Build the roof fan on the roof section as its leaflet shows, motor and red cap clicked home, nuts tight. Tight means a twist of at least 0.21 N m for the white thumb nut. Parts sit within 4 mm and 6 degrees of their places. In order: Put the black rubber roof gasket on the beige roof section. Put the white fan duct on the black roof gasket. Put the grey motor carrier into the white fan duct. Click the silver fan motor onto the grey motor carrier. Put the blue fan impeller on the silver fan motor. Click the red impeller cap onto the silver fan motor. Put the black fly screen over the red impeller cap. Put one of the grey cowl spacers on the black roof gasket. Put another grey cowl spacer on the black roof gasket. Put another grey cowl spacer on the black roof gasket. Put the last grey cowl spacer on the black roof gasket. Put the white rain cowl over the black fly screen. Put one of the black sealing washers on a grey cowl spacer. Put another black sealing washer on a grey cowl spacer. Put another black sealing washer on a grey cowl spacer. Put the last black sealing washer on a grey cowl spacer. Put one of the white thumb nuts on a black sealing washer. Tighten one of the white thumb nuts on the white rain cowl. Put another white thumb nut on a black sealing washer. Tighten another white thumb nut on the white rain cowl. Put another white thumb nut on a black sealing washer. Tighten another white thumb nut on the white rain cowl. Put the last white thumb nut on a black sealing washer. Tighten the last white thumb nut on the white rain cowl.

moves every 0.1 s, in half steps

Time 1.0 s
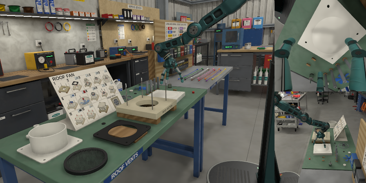C515 R552577603500600500408500540148t500416653i573542653m427542653e589495580

hold
Rt500498499i502501499m498501499
Rt500491495i508505495m492505495
Rt500483489i515509490m485509490
Rt500480486i519511487m481511487
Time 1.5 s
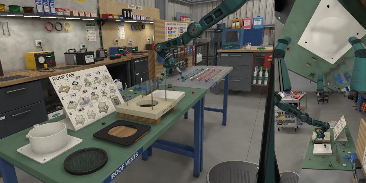C515 R552577603500600500408500540148t500404645i582548647m418548647e589495580

Rt500484487i515509488m485509488
hold
hold
Ri502501499m498501499
hold
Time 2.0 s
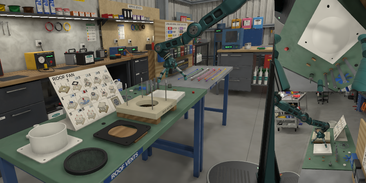C515 R552577603500600500408500540148t500392635i593554638m407554638e589495580

R502502502500496500500
R505504507500490500500
R508506514500480500500
R511510518500474500500
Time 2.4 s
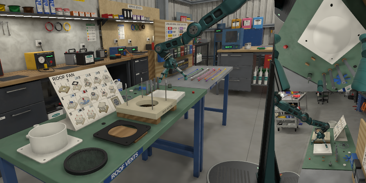C515 R553578604500600500405500532148t500391635i595555637m405555637e589494580

R512512523500470500500
R514514523500466500500
R512512523500466500500
R512512521502472500500t500501501i499500500m501500500
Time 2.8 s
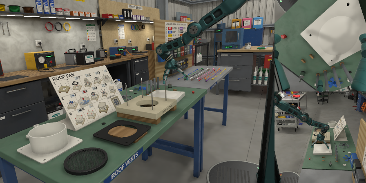C515 R555581608500600500401500511148t500391635i595555637m405555637e590494581

R512508523502478500500t500507506i494496503m507496503
R518506526500484500500t500512510i489494507m511494507
R527502540500486500500t500511509i489494508m511494508
R542502557500484500500t500510508i490494508m510494508
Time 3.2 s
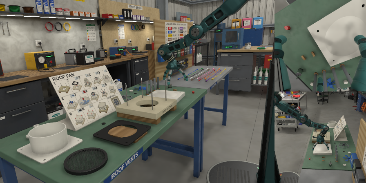C515 R560582615500600500400500494148t500402644i586550643m414550643e594498582

R557500563500482500500t500509506i490494508m510494508
R574500560502480500500t500509506i489494507m511494507
R587500548502480500500t500509505i489493505m511494505
R594500531502482498500t500508503i489493503m511494503
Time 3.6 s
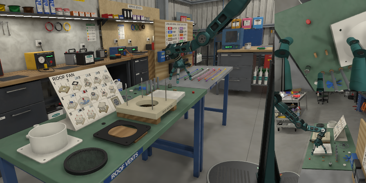C515 R576582628499600499402499479148t500412651i574543651m426543651e608510583

R597500514500482498500t500508502i491495501m509495501
R600500498500482500500t500507500i490494500m510494500
R599500484502484500500t500506500i490494500m510494500
R596500473502484498500t500507500i490494500m510494500
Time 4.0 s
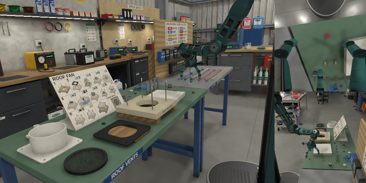C515 R597582629499600500406499466129t500422652i561535652m439535653e626523574

R590500466500484498500t500510500i490494500m510494500
R579500460500486500500t500510500i490494500m510494500
R561500465500490500500t500509500i490494500m510494500
R544500473500494498500t500508500i490494500m510494500
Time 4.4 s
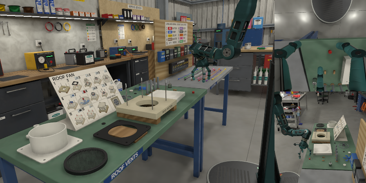C515 R615582620499600500410499457104t500434653i549528652m451528653e639530561

R523500486500496498500t500509500i490494500m510494500
Rt500509500i490494500m510494500
R500502500t500510500i490494500m510494500
Rt500510500i491495500m509495500
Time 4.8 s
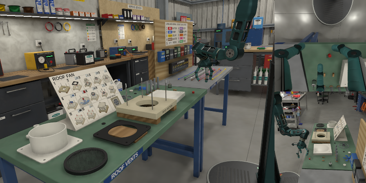C515 R618582619500600500411500455078t500445653i538522653m462522653e642531558

Rt500510500i496497500m504497500
Rt500512500i496498500m504498500
Rt500512500
Rt500505499i492495498m508495498
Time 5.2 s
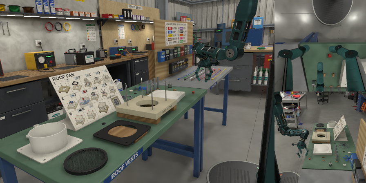C515 R618582619500600500411500455060t500459653i532519653m468519653e642531558

R500498500t500501500i499500500m501500500
R500492500t500503499i498499499m502499499e500492500
R500488500t500503500i503502501m497502501e500488500
R500492500t500503500e500490500
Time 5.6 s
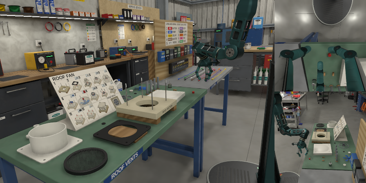C515 R618581619500600500411500455054t500462652i529517652m471517652e642529558

hold
hold
hold
hold
B500500503
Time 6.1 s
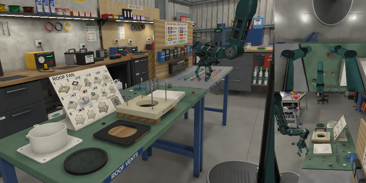C515 R618580619500600500411500455056t500463652i531518653m469518653e642529558

B499500510
B497500519
B496500527
B495500535
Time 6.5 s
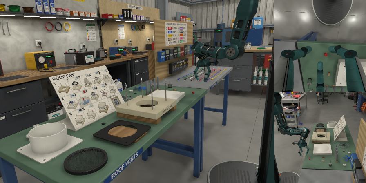C515 R614580615500600500414500449056t500463652i531518653m469518653e642529556

B494500542
R498500498 B493500549
B492500555
B492500561
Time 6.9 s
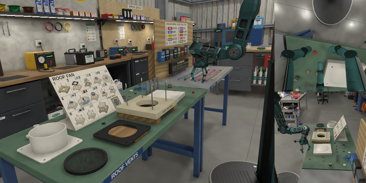C515 R607580606500600500421500438056t500463652i531518653m469518653e642529551

B491499566
B490499571
B489499575
B489499577
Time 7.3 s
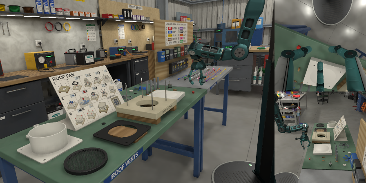C515 R597580587500600500439500421056t500463652i531518653m469518653e644529543

B489499580
B489499581
B488499582
B488499581
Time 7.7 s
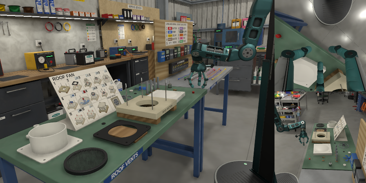C515 R592580568500600500457500410056t500463652i531518653m469518653e648529535

B489499580
B489499578
B490499575
B490499571
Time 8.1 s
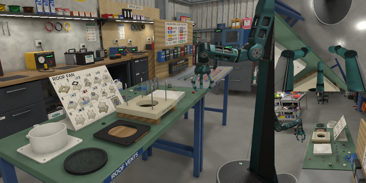C515 R592580547500600500480500402056t500463652i531518653m469518653e654529529

B491499567
B491499562
B492499556
B493499549
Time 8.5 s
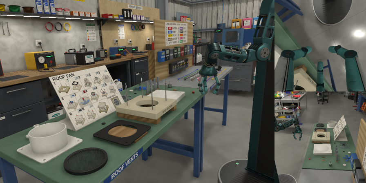C515 R595580529500600500501500400056t500463652i531518653m469518653e659529525

B494499542
B495499535
B496499528
B498500520
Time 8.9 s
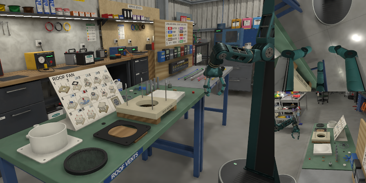C515 R598580521500600500511500401056t500463652i531518653m469518653e663529523

R500500502 B499500511
hold
B504500500
B510500499
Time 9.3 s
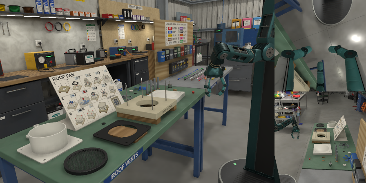C515 R598580520500600500512500401056t500463652i531518653m469518653e663529522

B516500499
B521500498
B527500497
B532500497
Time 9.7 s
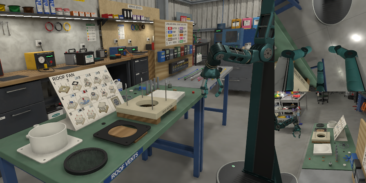C515 R591580514500600500511500401056t500463652i531518653m469518653e657529516

B538500496
R498500500 B543500495
B548499494
B552499493
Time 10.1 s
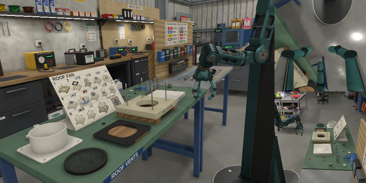C515 R579580503500600500509500400056t500463652i531518653m469518653e644529503

B556499494
B559500494
B563499492
B566499490
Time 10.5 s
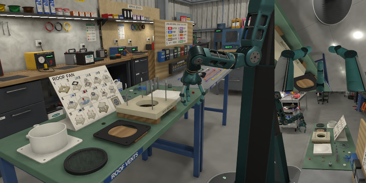C515 R560580487500600500507500400056t500463652i531518653m469518653e625529486

B568499491
B569499492
B571499491
B573499491
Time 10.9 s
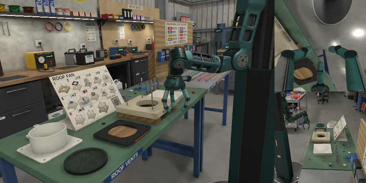C515 R534580467500600500504500400056t500463652i531518653m469518653e602529466

B573499491
B572500491
B572500491
B572499489
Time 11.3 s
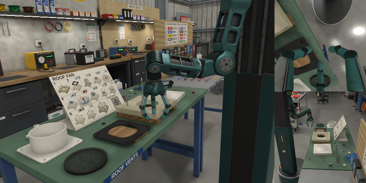C515 R509580449500600500501500400056t500463652i531518653m469518653e577529445

B570499489
B567500492
B565500493
B563500491
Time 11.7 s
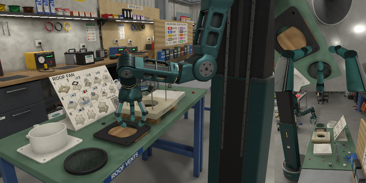C515 R486580432500600500498500400056t500463652i531518653m469518653e553529427

B559499490
B556499491
B552500494
B547500495
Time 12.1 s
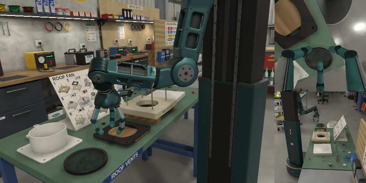C515 R466581420500600500496500400056t500463652i531518653m469518653e533529413

B542500493
B537500494
B532500495
B527500496
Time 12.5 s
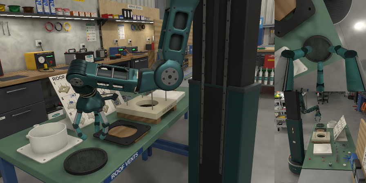C515 R455580413500600500494500400056t500463652i531518653m469518653e519529403

B521500497
B515500498
B510500498
hold
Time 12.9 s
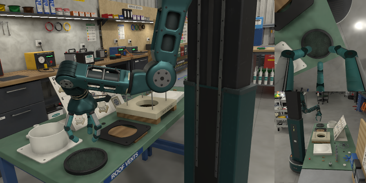C515 R449580409500600500494500400056t500463652i531518653m469518653e513529399

hold
hold
R505506519500508500500 B500500500
R505514540500516500500
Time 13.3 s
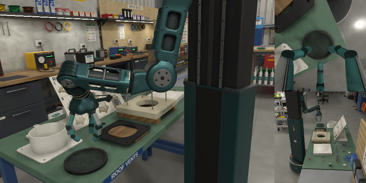C515 R450581411500600500491500400056t500463652i531518653m469518653e513529399

R509522561500524500500
R518526579500530500500
R527530588500534500500
R532532589502536500500
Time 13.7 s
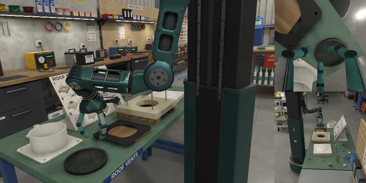C515 R453587427500600499470499405056t500463652i531518653m469518653e514529403

R535530584502536500500
R537526574502532500500
R529520554502524500500
R522514535502516500500
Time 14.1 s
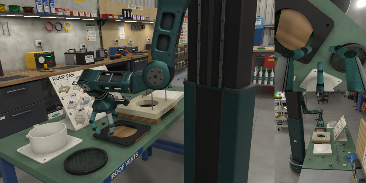C515 R461593443500600500447499415056t500463652i531518653m469518653e514529406

R511506518502508500500
hold
hold
hold
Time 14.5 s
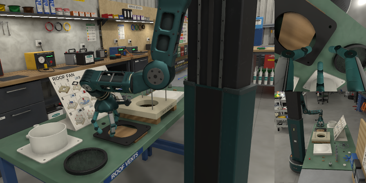C515 R462593445500600500445500416056t500463652i531518653m469518653e514529406

hold
R500500500
R500504500
R500510500
R500512500
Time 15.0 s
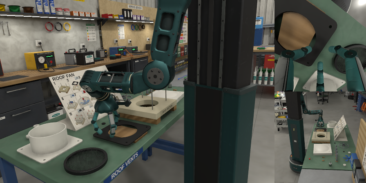C515 R462594445500600500445500416056t500463652i531518653m469518653e514529406

R500512500
R500510500498500500500
R500510500
R502512502
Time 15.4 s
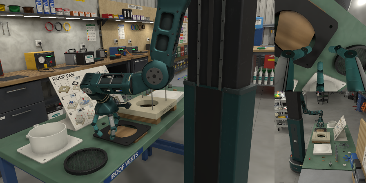C515 R462597445500600499445499416056t500463652i531518653m469518653e513529407

R500510502500502498500
R500510500
R500510500
R500512500
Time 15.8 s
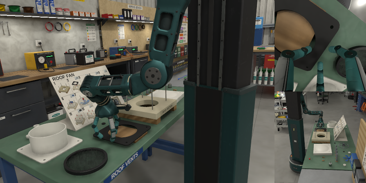C515 R462599445501600500445500417056t500463652i531518653m469518653e512529407

R500512500
R500510500
R498510498
R498510498
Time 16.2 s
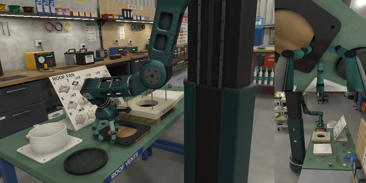C515 R462602445501600500445500417056t500463652i531518653m469518653e512528407

R498510498
R498510498
R498510498
R500512498
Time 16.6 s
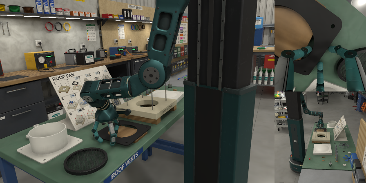C515 R462604445501600500445500417056t500463652i531518653m469518653e511528408

R502510500
R500500500
hold
R500500500
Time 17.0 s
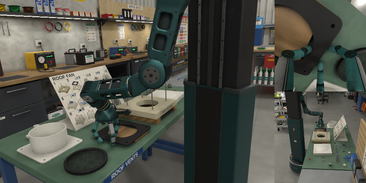C515 R462604445500600500445500417056t500463652i532518653m469518652e511528408

hold
hold
Rm499501500
hold
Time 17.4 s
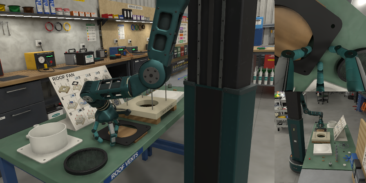C515 R462604445500600500445500417056t500463652i532518653m469518653e511528408

R500498500500498500500
R502496500t500504500i496498500m503498500
R502496500t500503499i496498499m504498499
R500498500502500502500t500509498i489493497m511493497
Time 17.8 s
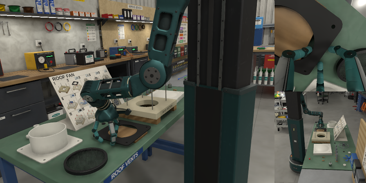C515 R462604445501600500446500416053t500465652i530517653m469518652e512528407

Rt500515495i481489492m519489492
R500500500500500500500t500517494i479488491m521488491
Rt500515495i485491493m515491494
R500500500t500514496i489493496m510494497
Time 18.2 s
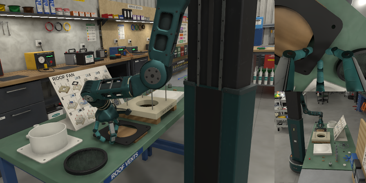C515 R462603445500600500446500416039t500467652i522513650m478513650e512528407

Rt500513496i490494496
Rt500518494i485491493m515491493
Ri484491492m516491492
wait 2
R500480500
R502458500
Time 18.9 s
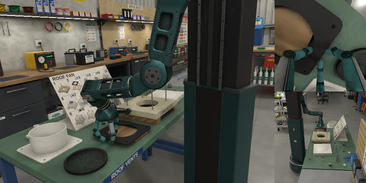C515 R462602445500600500446500416037t500467652i521512650m480512650e512529407

R507438507503500505500
R516422515506500509500
R523410520508500512500
R528408525508500510500
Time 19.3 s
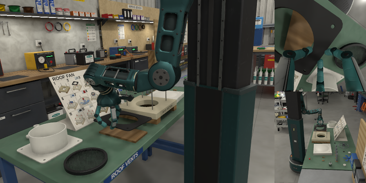C515 R464585448494600504446500416036t500466652i519511649m481511649e520530405

R529408530509500508500
R529408532509500506500
R526408533509500506500
R526410535508500503500
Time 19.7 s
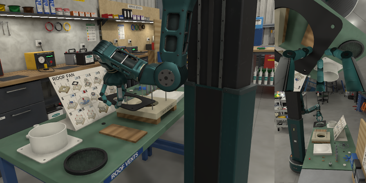C515 R471565455487599511446502416036t500466652i519511649m481511649e523530404

R531424544508500501500
R534440557508502499500
R537466574507502497500
R537486588505500495500
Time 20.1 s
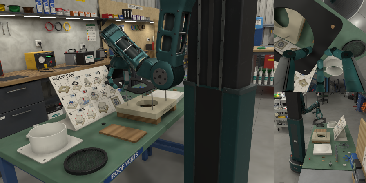C515 R477552465487598515445505417036t500466652i519511649m481511649e520530408

R535496596501500492500
R531498597498500491500
R531498597494500491500
R533498596490500490500
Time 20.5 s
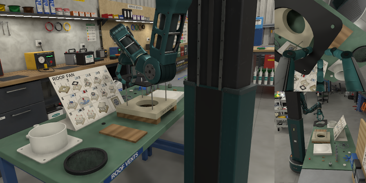C515 R486551488493599512446507416035t500466652i519511649m481511649e515527420

R534498590487502492500
R532498579487502492500
R526498560489500494500
R517498538492500497500
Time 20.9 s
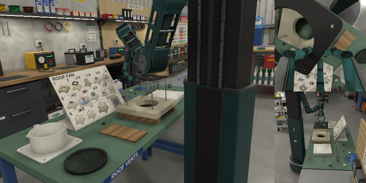C515 R493551505499600502445501416035t500466652i519511649m481511649e511521436

R509500518496500497500
hold
hold
hold
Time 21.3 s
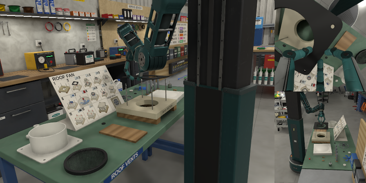C515 R494551507500600500445500416035t500466652i519511649m481511649e511520438

hold
R500504500502500498500
R500508500505500497500
R498510498505500497500
